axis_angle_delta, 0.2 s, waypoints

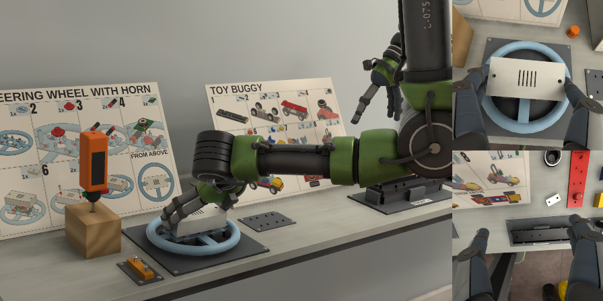R 618 -140 193, 14 5 -99, 30 -95 0, 126, tips 0 -75 146, 12 74 147, -12 74 147. L 379 396 55, 62 20 -76, 30 -95 -1, 111, tips 0 64 146, 12 -65 147, -12 -65 147. Base. Camera -691 721 524, 90 -32 -28, -31 -95 7

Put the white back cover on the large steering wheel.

right position: 0.0 0.0 0.0; rotation: 0.91 -0.41 0.01 0.1
left position: 0.2 0.1 -0.4; rotation: -0.35 0.94 0.00 5.1; gripper: 9.6; thumb: 0.0 -1.3 0.2; index: 0.0 1.3 0.2; middle: 0.0 1.3 0.2
